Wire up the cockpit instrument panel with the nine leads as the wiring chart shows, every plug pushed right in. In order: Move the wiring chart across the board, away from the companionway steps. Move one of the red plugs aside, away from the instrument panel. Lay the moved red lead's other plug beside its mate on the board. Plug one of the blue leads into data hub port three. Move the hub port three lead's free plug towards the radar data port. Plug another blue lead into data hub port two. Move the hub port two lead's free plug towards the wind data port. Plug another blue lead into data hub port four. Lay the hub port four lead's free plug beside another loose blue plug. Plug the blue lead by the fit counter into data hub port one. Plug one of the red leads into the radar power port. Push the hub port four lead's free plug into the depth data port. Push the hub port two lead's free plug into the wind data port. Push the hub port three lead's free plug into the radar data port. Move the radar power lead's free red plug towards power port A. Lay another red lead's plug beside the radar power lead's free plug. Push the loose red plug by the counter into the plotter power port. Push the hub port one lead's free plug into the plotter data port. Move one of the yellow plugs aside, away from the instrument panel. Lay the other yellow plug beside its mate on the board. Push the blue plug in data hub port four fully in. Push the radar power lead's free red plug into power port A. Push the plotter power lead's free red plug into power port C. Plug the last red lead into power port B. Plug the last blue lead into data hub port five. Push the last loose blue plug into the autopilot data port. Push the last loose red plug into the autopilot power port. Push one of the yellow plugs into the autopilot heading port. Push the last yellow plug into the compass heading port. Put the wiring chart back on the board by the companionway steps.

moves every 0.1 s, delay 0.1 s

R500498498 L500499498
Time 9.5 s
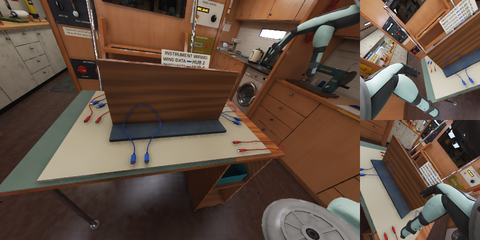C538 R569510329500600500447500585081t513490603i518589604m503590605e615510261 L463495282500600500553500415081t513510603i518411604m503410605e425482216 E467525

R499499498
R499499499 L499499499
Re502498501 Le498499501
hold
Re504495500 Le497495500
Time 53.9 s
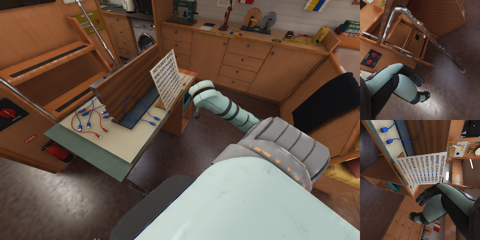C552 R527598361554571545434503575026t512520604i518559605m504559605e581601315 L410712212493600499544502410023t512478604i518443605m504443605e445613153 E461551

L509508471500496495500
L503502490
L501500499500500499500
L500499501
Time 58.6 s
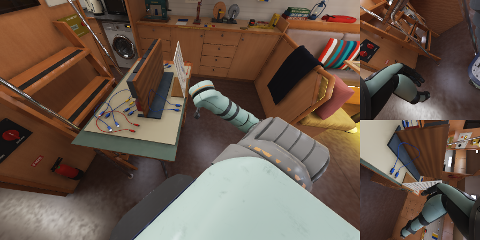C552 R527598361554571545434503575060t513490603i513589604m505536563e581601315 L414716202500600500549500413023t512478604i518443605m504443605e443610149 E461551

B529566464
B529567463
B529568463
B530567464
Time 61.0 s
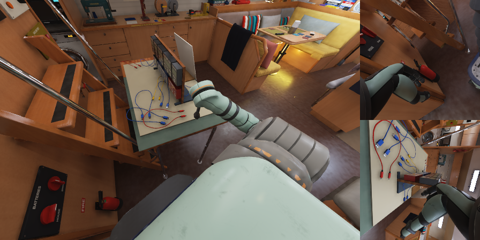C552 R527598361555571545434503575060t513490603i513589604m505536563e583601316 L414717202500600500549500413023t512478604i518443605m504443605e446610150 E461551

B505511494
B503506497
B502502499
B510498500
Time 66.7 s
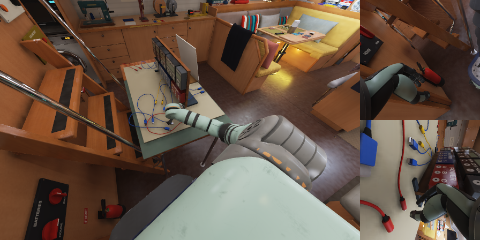C552 R513650383565574518474499597010t513523605i513555606m505537562e556610317 L414716202500600500549500413023t512478604i518443605m504443605e444610149 E461551

hold
R500504499500501500500
R499510500
R499514500499502500500
R499515500
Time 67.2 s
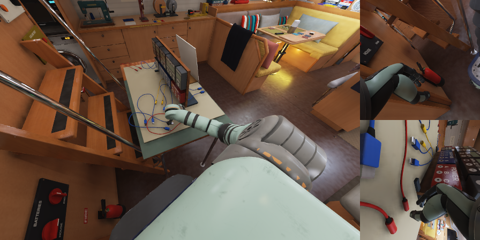C552 R513652383565574517475499597010t513523605i513555606m505537562e555611317 L414716202500600500549500413023t512478604i518443605m504443605e444610149 E461551

R500512500
R500508500
R500504500
hold
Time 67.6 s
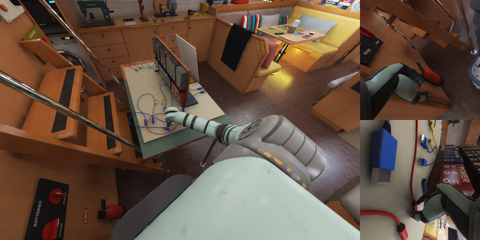C552 R513658383565574515477500597010t512523605i513555605m505537562e553611317 L414716202500600500549500413023t512478604i518443605m504443605e444610149 E461551

R500500500500500500500i500501500
Rt501504500i501497500
Rt501506500i501494500
hold
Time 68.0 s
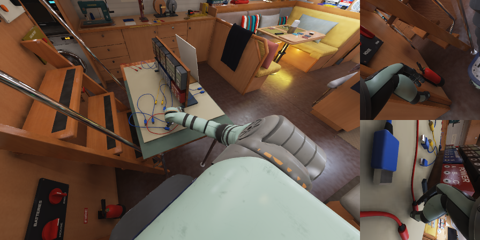C552 R513658383565574516477500597010t512523605i512555605m505537562e553611317 L414716202500600500549500413023t512478604i518443605m504443605e444610149 E461551

Rt501506500i501493500
Rt500506500i501491499
R501501499i501490499
Rt500502499
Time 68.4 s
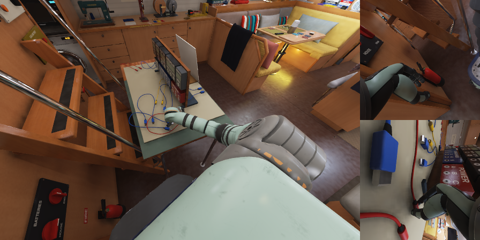C552 R513658383565574516477500597004t512528605i513553607m505536562e553611317 L414716202500600500549500413023t512478604i518443605m504443605e444610149 E461551

Rt501505498i502490497m500500499
Rt502509497i503486495m500500497
Rt502512496i503483494
Rm500500497
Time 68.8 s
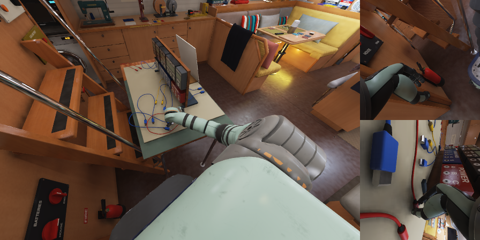C552 R513658383565574516477499597002t512530605i513552607m505537562e553611317 L414716202500600500549500413023t512478604i518443605m504443605e444610149 E461551

Rm500500497
hold
Rt501510497m500500497
hold
hold
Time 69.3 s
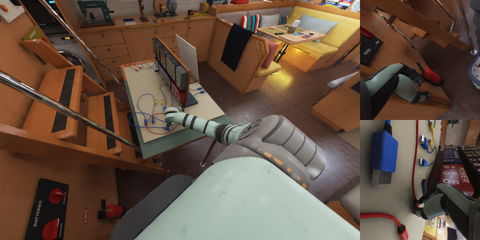C552 R513658383565574516477499597000t513532604i513552607m505537557e553611317 L414716202500600500549500413023t512478604i518443605m504443605e444610149 E461551

R501498499m500500498
R501495499
R501488500t501509497i503485495m500500498
R501483500t500507498i502489497m500501498
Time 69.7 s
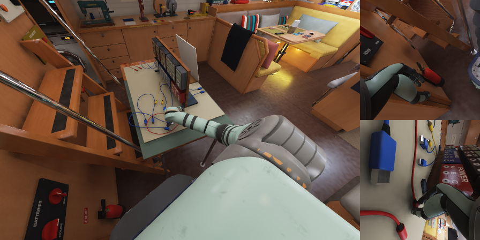C552 R513657383565574516477500597001t513530605i513550607m505537555e553611317 L414716202500600500549500413023t512478604i518443605m504443605e444610149 E461551

R501484499t500506498i501491497m500501500e503498503
R501486499m500500501
R500491500m500500502
Rt501508498i501492498
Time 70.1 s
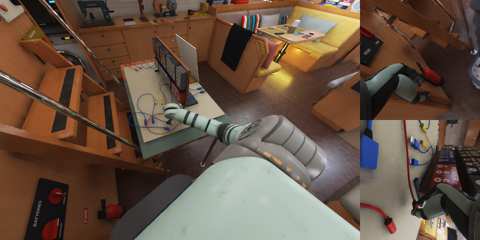C552 R513651383565574516477500597002t512529605i513549606m505537554e555611317 L414716202500600500549500413023t512478604i518443605m504443605e444610149 E461551

hold
hold
hold
R500492498
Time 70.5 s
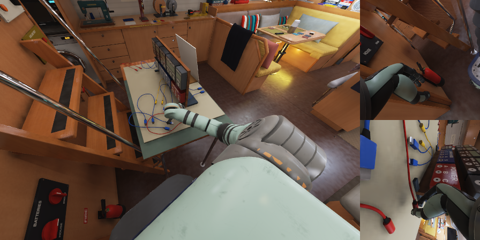C552 R513650383565574515477500597002t513529605i513550607m505538555e555611317 L414716202500600500549500413023t512478604i518443605m504443605e444610149 E461551

R501483495t501508497
R501473492500499500500
R501463489t501509497i502490497
R501457488500499500500t501510497i502489496e500503495
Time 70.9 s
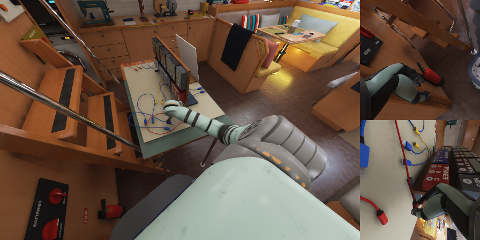C552 R513642380565575516476500597002t513529605i513550607m505538555e556611316 L414716202500600500549500413023t512478604i518443605m504443605e444610149 E461551

R502454487t501511497i502488496m500500499e497503496
R502453487500499499500t501512496i502487495m500500498
R502453487500499499500t501514496i502486495
R502452488500499499500t501515495i502485494
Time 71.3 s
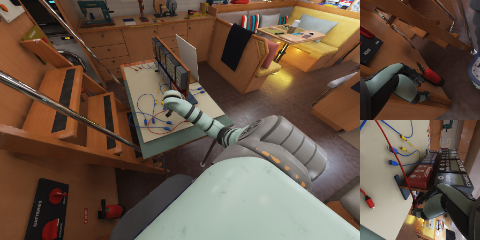C552 R514622375564575518473500596002t513529605i514549606m506538554e554613314 L414716202500600500549500413023t512478604i518443605m504443605e444610149 E461551

R503452490500499499500i502485495m500500499
R504452492500499499500
R506452493500499499500e459502496
R507453493500499499500e453498496
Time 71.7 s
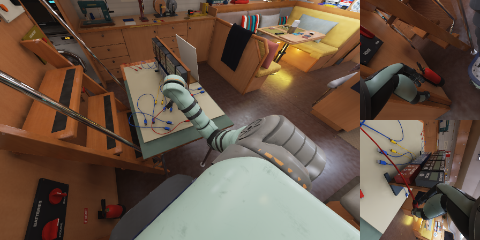C552 R515601371563575519471500596002t512529605i513549606m506538553e543615312 L414716202500600500549500413023t512478604i518443605m504443605e444610149 E461551

R509455495500499499500e459492503
R514464500500499499500
R520476507500499499500
R529490515500498499500e511496510
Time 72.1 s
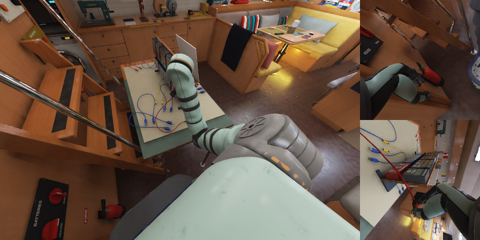C552 R519586370563575521469500595002t512529605i513549606m506538553e528613313 L414716202500600500549500413023t512478604i518443605m504443605e444610149 E461551

R536501521e524501506
R539507523501499500500e536503504
R538511523501498500500e546502503
R535517522
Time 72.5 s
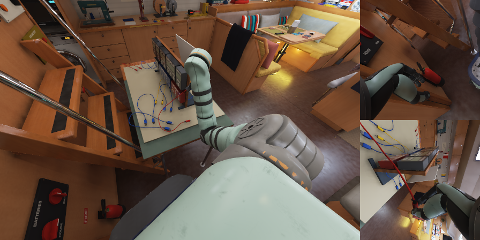C552 R533585378563575522467500594002t512529605i513549606m506538553e536612316 L414716202500600500549500413023t512478604i518443605m504443605e444610149 E461551

R531523520500498500500
R526530518
R521537516501498500500
R519540515501498500500
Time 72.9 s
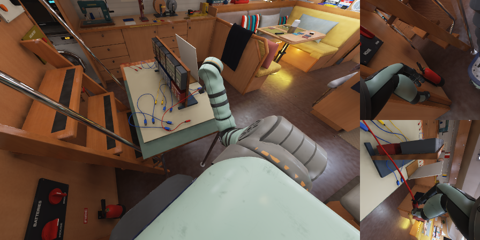C552 R547595387563575523465501594002t512530605i513549606m506538553e557612314 L414716202500600500549500413023t512478604i518443605m504443605e444610149 E461551

R519541514t503514495
R519541514500498501500
R518541514e528494488
R518541514
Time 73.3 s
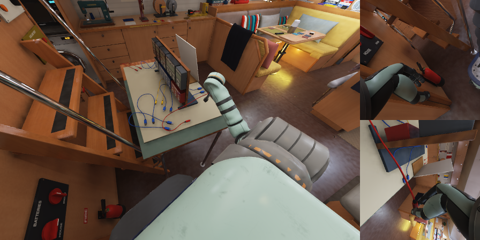C552 R556616394562574525463500593001t513530605i513550606m506538553e572612307 L414716202500600500549500413023t512478604i518443605m504443605e444610149 E461551

R517542514501498500500
R513542512
R510542509
R506542506500499501500
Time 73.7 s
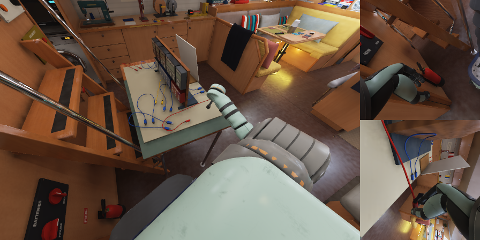C552 R563634400562574526462500592001t514530605i513550607m506538553e579610304 L414716202500600500549500413023t512478604i518443605m504443605e443610149 E461551

R504540504
R502535502
R500529501t500514495
R499521500
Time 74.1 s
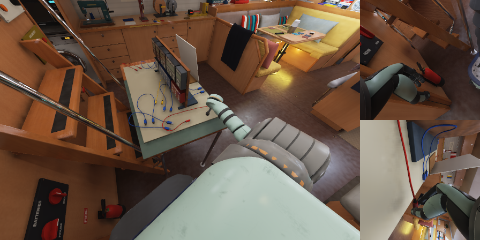C552 R565651402562574526461500592001t514530605i513550607m506538553e578611303 L414716202500600500549500413023t512478604i518443605m504443605e443610149 E461551

R499515499
R499509499t500512496i502486495
R499505500t500508498i502490497
R500502500t500507498i502491497m500500501
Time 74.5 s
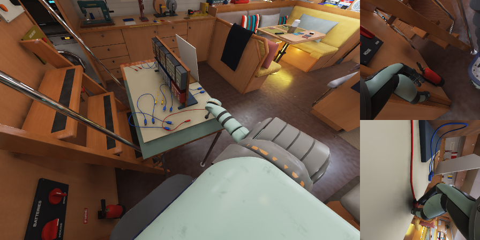C552 R565657402561575526461500592001t513530605i513550607m506538553e576612303 L414716202500600500549500413023t512478604i518443605m504443605e444610149 E461551

Rt500508498
Ri501492497m500500502
hold
hold
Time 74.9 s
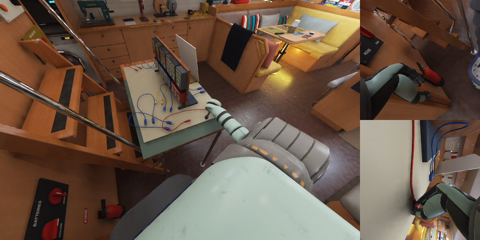C552 R565658402561575526461500592002t513529605i514550606m506538554e576612303 L414716202500600500549500413023t512478604i518443605m504443605e444610149 E461551

Rt500504499i500496499
Rt500499500i501500500m500500499
Ri500501500
Rt500498500i500501500
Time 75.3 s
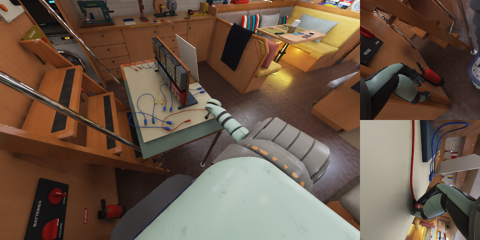C552 R565658402561575526461500592003t513528605i513551606m506538555e576612303 L414716202500600500549500413023t512478604i518443605m504443605e444610149 E461551

Rt500498500i500502500
Rt500497500i500503500
Rt500495499i500506499m500500502
Rt500497499i499504499m500498504
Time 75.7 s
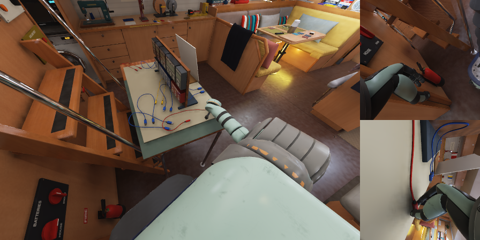C552 R565658402561575526461500592008t513525605i513553606m506538554e576612303 L414716202500600500549500413023t512478604i518443605m504443605e444610149 E461551

Rm500498504
Rm500500502
R499495500i500499500m500500502
R499490500i500499500
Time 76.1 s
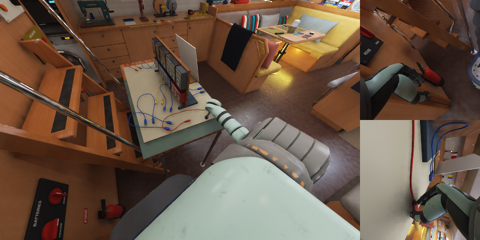C552 R565658402561575526461500592011t513523604i513557605m506536558e576612303 L414716202500600500549500413023t512478604i518443605m504443605e444610149 E461551

R500482500
R500473500m500500502
R500468499
R500468499e508494503
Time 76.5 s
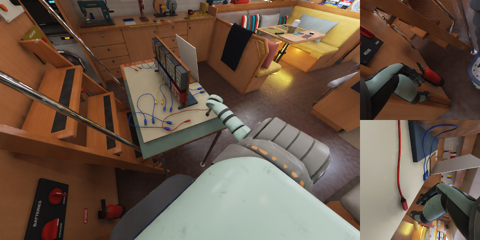C552 R565649402561575526461500592010t513523604i513556605m506536560e578611303 L414716202500600500549500413023t512478604i518443605m504443605e444610149 E461551

R500472500m500500502
R500479500
R500487500
R500494500m499501501
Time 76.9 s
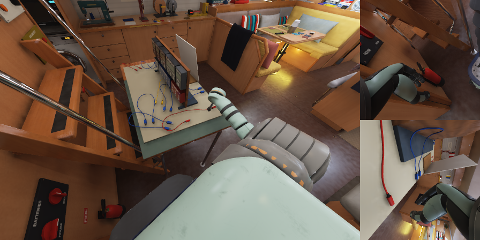C552 R565638402561575526461500592010t513523604i513556605m506536562e580609304 L414716202500600500549500413023t512478604i518443605m504443605e444610149 E461551

hold
hold
R493494496
R485488491
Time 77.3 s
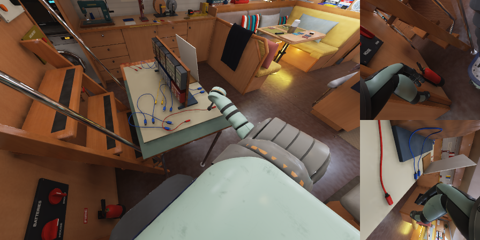C552 R565638402561575526461500592011t513523604i513556605m505537562e580609304 L414716202500600500549500413023t512478604i518443605m504443605e444610149 E461551

R475482484
R466479478
R459482474
R454488471500501499500
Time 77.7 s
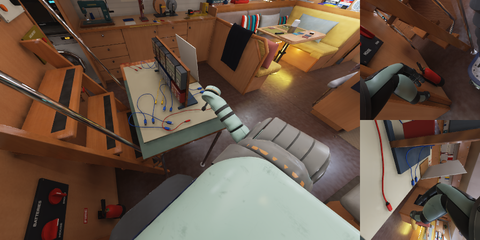C552 R553630394561575527461499592011t513523604i513556605m505537563e575613302 L414716202500600500549500413023t512478604i518443605m504443605e443610149 E461551

R452495469e467516491
R451501469e467514489
R453509471e469512487
R457518473e473510485
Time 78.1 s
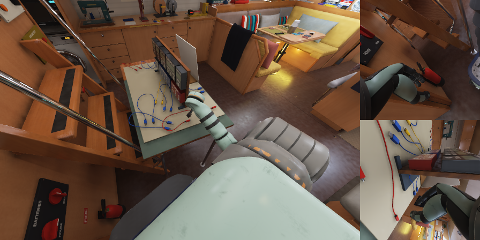C552 R532629381562574526461499592011t513523604i513556605m505537563e562620298 L414716202500600500549500413023t512478604i518443605m504443605e444610149 E461551

R464527477499501500500e481508485
R472532482
R482532488
R491529494
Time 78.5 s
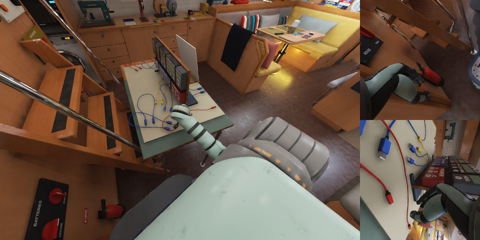C552 R518642372562574525462500593011t513523604i513556605m505537563e553623292 L414716202500600500549500413023t512478604i518443605m504443605e444610149 E461551

R497521498
R499513499
R500506500
hold
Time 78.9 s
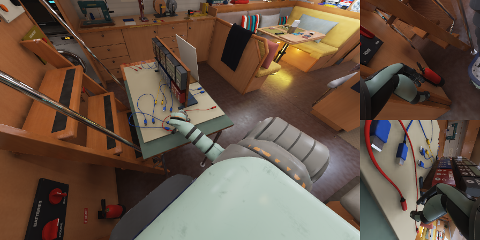C552 R516651371562574525462500593011t513523604i513556605m505537563e553624290 L414716202500600500549500413023t512478604i518443605m504443605e444610149 E461551

hold
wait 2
R501504500
R500510500500501500500
R500513500
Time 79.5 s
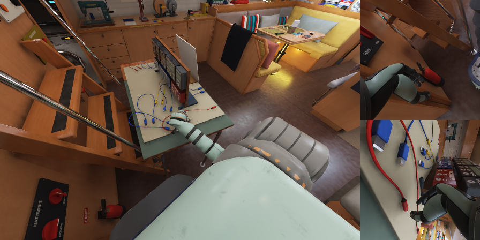C552 R516652371562574525462500593011t513523604i513556605m505537563e553624290 L414716202500600500549500413023t512478604i518443605m504443605e444610149 E461551

R500513500
R501511500
R500507500
R500503500
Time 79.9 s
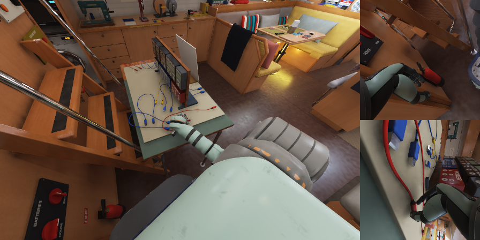C552 R516657371562574525463500593011t513523604i513556605m505537563e553624290 L414716202500600500549500413023t512478604i518443605m504443605e444610149 E461551

hold
hold
Rt500502501i500497500
Rt501504500i501495500
Ri501494500
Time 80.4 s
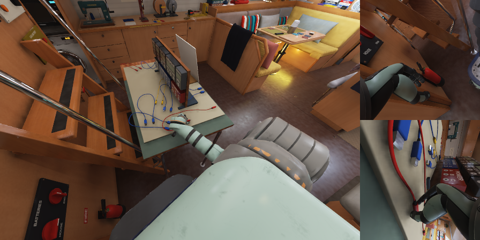C552 R516658371562574525463500593011t512523604i512556605m505537563e553624290 L414716202500600500549500413023t512478604i518443605m504443605e444610149 E461551

Rt501506500i501493500
Ri501492499
Rt500504500i501491499
Rt500505500i501490499
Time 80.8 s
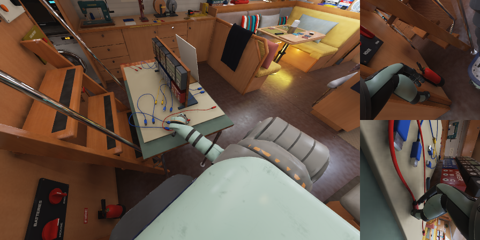C552 R516658371562574525463500593005t512528605i512554607m505537563e553624290 L414716202500600500549500413023t512478604i518443605m504443605e444610149 E461551

Rt500501500i501490499
Rt500503499i501492498
Rt501508497i502488496m500500498
Rt502512496i503485494m501500497
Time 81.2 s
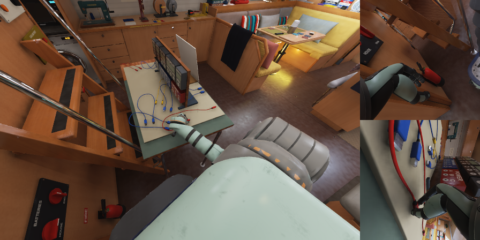C552 R516658371562574525463500593003t512529605i513551607m505537563e553624290 L414716202500600500549500413023t512478604i518443605m504443605e444610149 E461551

Ri503484494
Rt501511496i503483494m500500497
Rm500500497
hold
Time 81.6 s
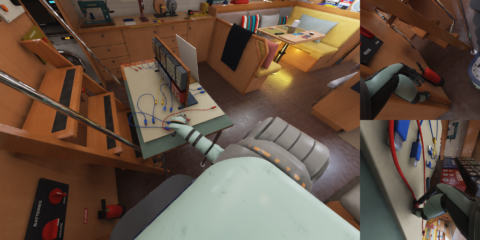C552 R516658371562574525463500593001t513531604i513551607m506537560e553624290 L414716202500600500549500413023t512478604i518443605m504443605e444610149 E461551

Rm500500497
hold
R501500499
R501494499t501511497i503482494m500500498e502500501
R501485499t501512496m500500498e502500501
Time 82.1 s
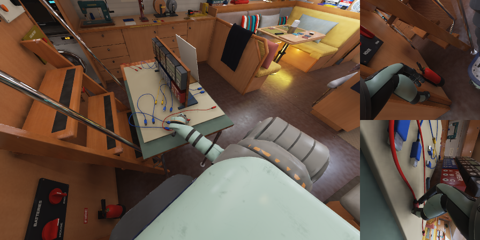C552 R516658371562574525463500593001t513531604i513551607m505537556e553624290 L414716202500600500549500413023t512478604i518443605m504443605e444610149 E461551

R501471499t500509498i502487496m500500498e499500499
R501461498t500507498i501492497e495501498
R501455497t501509498i502490497e491501500
R500452497t501511497i502489497e487501502
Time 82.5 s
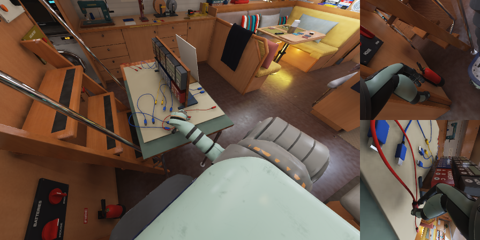C552 R516647370562574525463500593002t512528605i513549606m505537554e553624290 L414716202500600500549500413023t512478604i518443605m504443605e444610149 E461551

R501452498t501513496i502488496e489498508
R503452499501500499500t501514495i502486495m500501499e491497513
R506452500t501515495i502485494e487497513
R509452500t501514495e486496516
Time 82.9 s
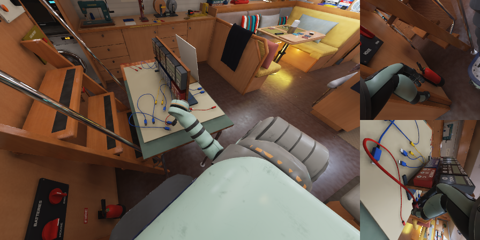C552 R517626369562574526462499593002t513529605i513549606m505537553e549623293 L414716202500600500549500413023t512478604i518443605m504443605e444610149 E461551

R511453500e487494519
R514456501e485493518
R520466504
R526478508500500499500
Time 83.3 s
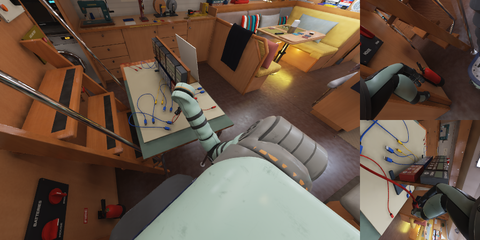C552 R521608369562574526462499593002t513529605i513549606m505538553e543621300 L414716202500600500549500413023t512478604i518443605m504443605e444610149 E461551

R534492512
R541504514
R543511515500500500500
R541515516
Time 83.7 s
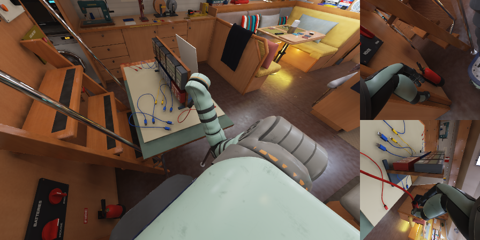C552 R536602374562574526462500592002t513529605i513549606m505538553e550620302 L414716202500600500549500413023t512478604i518443605m504443605e444610149 E461551

R537520515t501513496i502487496
R533526514t502514495i503485495
R529532513
R526536512500499500500
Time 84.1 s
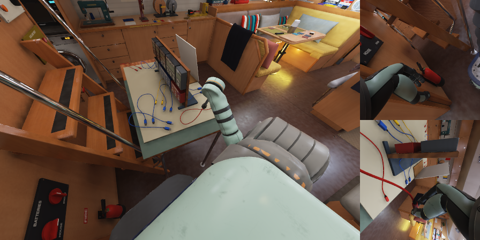C552 R551610380562574526462500592002t513529605i513549606m505538553e567618298 L414716202500600500549500413023t512478604i518443605m504443605e443610149 E461551

R525538512
R525538512
R522539510
R518540509
